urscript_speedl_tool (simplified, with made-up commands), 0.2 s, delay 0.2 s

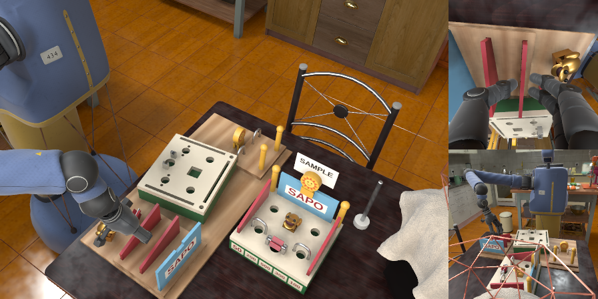R -211 1049 646, 17 94 29, -83 -3 56, 21, tips 0 -23 177, 15 21 178, -15 21 178. Base. Camera 1139, 3 74 67, 100 -3 0

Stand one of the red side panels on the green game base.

speedl(in_tool([0.005, 0.000, 0.011, 0.00, 0.00, 0.00]), a=5)
rq_move(244)
set_thumb([0.000, 0.015, 0.000])
set_index([0.000, -0.014, 0.000])
set_middle([0.000, -0.014, 0.000])
set_base([0.000, 0.000, 0.00])
